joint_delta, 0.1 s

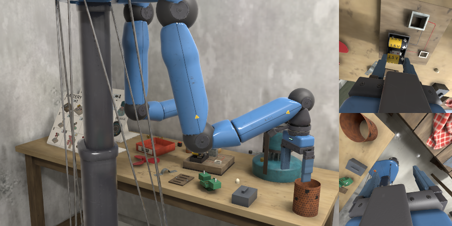R joints 12 5 110 0 -115 -12, 444 -293 210, 0 0 -100, 0 -100 0, 94. L joints 18 -8 104 0 -95 25, 369 309 94, 0 0 -100, 68 -73 0, 47. Torso joints 845. Base. Camera -276 -1233 666, 30 92 -24, 95 -31 0

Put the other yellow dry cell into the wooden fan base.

L500500485500516500492 B500500500
